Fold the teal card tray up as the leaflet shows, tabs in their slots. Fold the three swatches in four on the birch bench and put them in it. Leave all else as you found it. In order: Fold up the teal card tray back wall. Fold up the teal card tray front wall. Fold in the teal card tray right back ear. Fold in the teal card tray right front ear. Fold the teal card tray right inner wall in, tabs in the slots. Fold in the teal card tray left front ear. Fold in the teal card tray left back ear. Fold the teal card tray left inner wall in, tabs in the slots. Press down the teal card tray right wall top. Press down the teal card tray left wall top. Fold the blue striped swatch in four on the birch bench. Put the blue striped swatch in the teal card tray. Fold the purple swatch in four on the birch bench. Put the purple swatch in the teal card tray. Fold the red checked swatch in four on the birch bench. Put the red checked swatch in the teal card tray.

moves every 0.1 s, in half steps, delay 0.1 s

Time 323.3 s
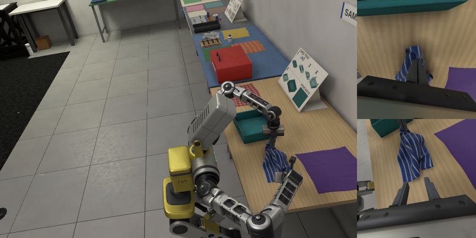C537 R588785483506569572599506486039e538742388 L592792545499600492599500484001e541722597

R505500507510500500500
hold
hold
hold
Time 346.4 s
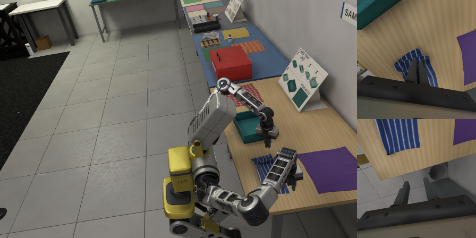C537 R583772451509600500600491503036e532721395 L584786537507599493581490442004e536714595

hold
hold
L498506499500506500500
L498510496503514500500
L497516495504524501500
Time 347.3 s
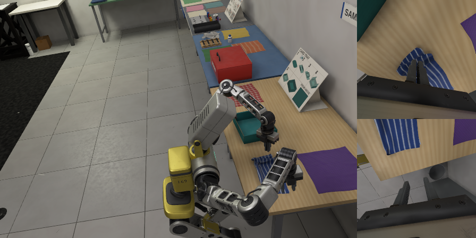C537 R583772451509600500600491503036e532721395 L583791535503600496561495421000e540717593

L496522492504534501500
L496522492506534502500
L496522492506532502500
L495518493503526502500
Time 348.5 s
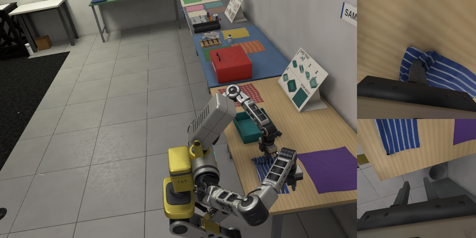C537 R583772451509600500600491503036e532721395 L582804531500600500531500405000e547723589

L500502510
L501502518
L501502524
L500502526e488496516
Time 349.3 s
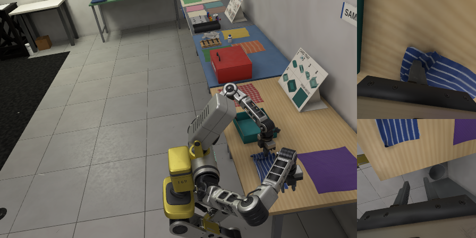C537 R583772451509600500600491503036e532721395 L582804540500600500531500405000e543724596

L500500523
L500488513
L502472504500500500510
L501460496500504500508
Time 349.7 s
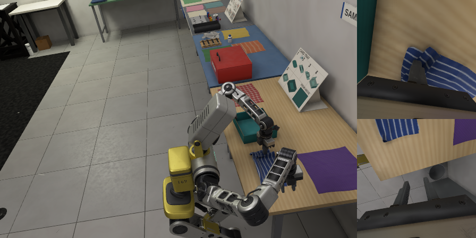C537 R583772451509600500600491503036e532721395 L582801543500600500531500405009e541723598

L497456488500508500506
L494458469500512500500
L495462452500516500513
L492470440502516501500
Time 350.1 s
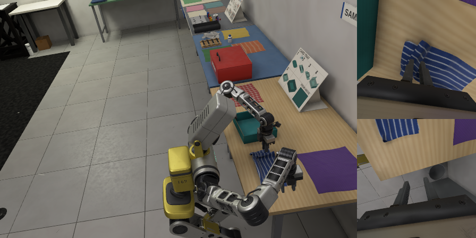C537 R583772451509600500600491503036e532721395 L581792537500600500522500402024e541720595

L491476434500514500507
L491486434500514497500
L491494437501514496503e513484452
L493498438501514493500
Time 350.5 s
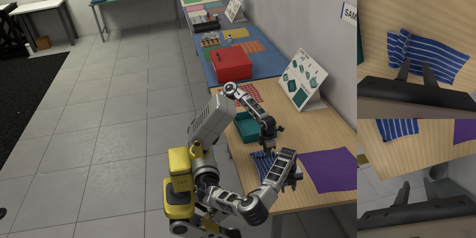C537 R583772451509600500600491503036e532721395 L579788523502600501511500401034e545717584

L497498439499514489504
L497500439500512487500
L496500441500512487500
L496500451499510489500
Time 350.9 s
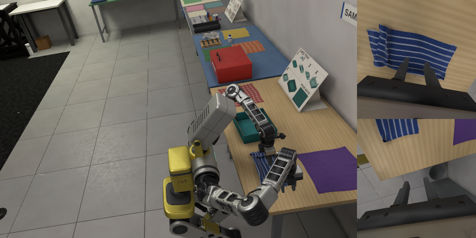C537 R583772451509600500600491503036e532721395 L578788509510599501501500400038e547714574

L499500466499508492500
L498500483
L499500494
hold
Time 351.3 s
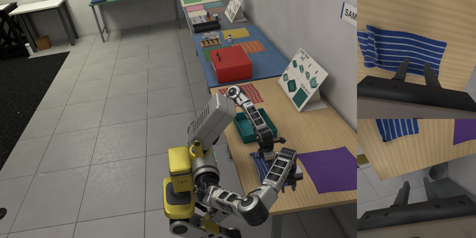C537 R583772451509600500600491503036e532721395 L578788505514599500498500400038e547714570

L500500500
L500500503
L503500522500498503500
L508500545
L512502568501496506500
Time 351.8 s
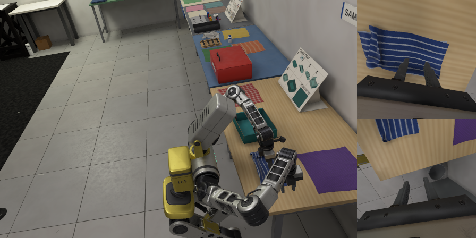C537 R583772451509600500600491503036e532721395 L579788509513599500499500400038e547714574

L515504584499494507500
L514506582499494507500
L513508574501494508497e485510552
L510510562501494508497
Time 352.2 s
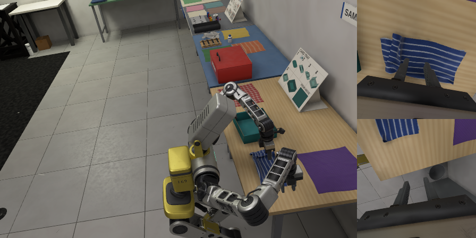C537 R583772451509600500600491503036e532721395 L581789527507600500503500400038e544717588

L509510550499494507500
L506514538499494507500
L503516528502496507500
L502524514501496506500
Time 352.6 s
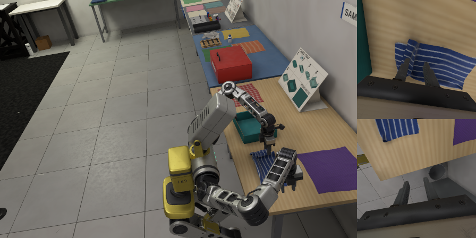C537 R583772451509600500600491503036e532721395 L583792536502600500507500400035e542720594

L501534506
L502540501
L500536500502500501500
L498530499
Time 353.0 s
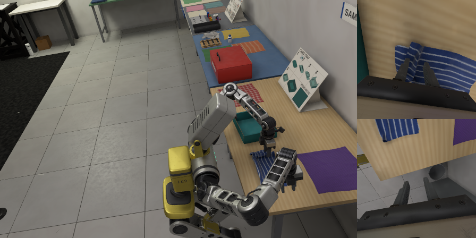C537 R583772451509600500600491503036e532721395 L583800536500600500508500400035e545724594

L500522500
L500514500
L500510500500500500506
L500506503
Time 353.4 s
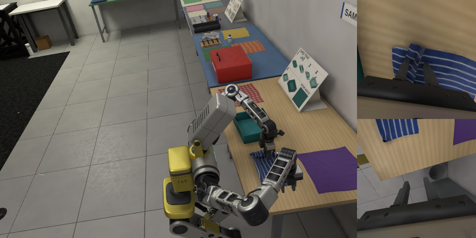C537 R583772451509600500600491503036e532721395 L583804536500600500508500400041e546725593

L501502506500500500506
L499502507
L498502509500500500508
L500502510
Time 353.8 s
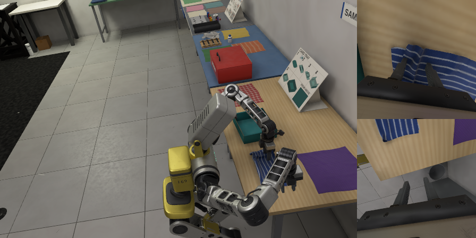C537 R583772451509600500600491503036e532721395 L583804538500600500508500400055e545725594

L500502510500500500507
L500502510
L500502510500500500507
L500502510
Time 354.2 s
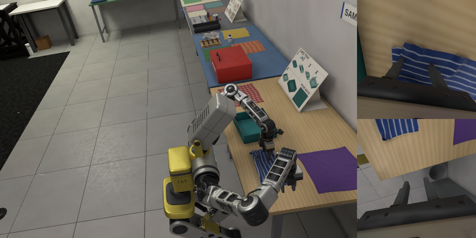C537 R583772451509600500600491503036e532721395 L583804539500600500508500400069e544725596

L500502510500500500506
L498502509
L499502507500500500505
L499502507
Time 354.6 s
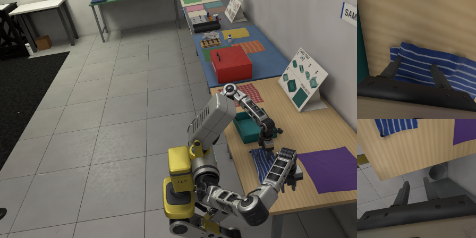C537 R583772451509600500600491503036e532721395 L582804541500600500508500400080e544726597

L499502507
hold
hold
hold
L500488500
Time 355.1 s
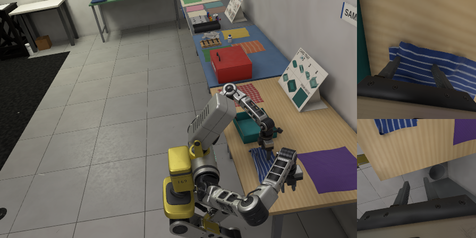C537 R583772451509600500600491503036e532721395 L582804542500600500508500400080e543726598

L500474500500500500493
L501460496500500500494e490480497
L499454489500502500491e489476491
L497456475
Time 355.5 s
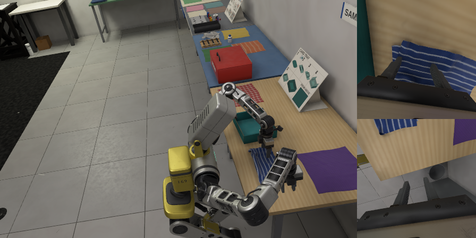C537 R583772451509600500600491503036e532721395 L582797541500600500508500400074e541722597

L497458459500504500481
L496464451500504497500
L496470448501504493492
L497474446501504486500
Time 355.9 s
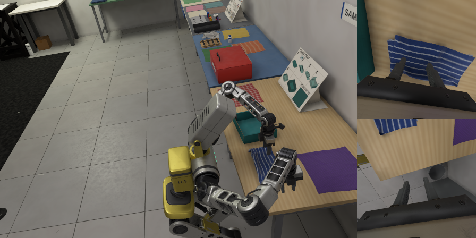C537 R583772451509600500600491503036e532721395 L582789532502600500505500400045e543718590

L498478448499506479495
L498486458499504482500
L499492469500502484500
L501496483
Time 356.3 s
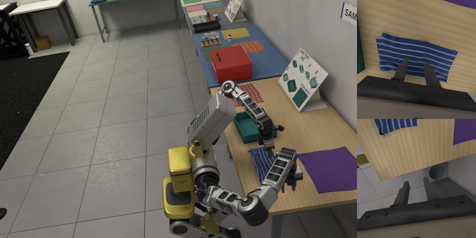C537 R583772451509600500600491503036e532721395 L581785522515599501502500400040e542713584

hold
hold
hold
hold
L497512500500500503500
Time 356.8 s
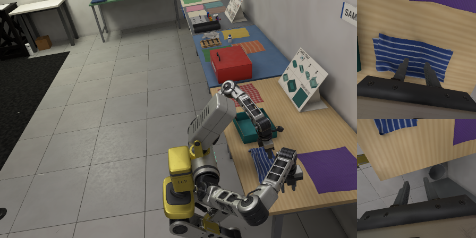C537 R583772451509600500600491503036e532721395 L581784521517598500502500400040e542713584

L496524502501500506500
L495538503499500507500
L495546503500500510503
L493550502500498510500e518518494
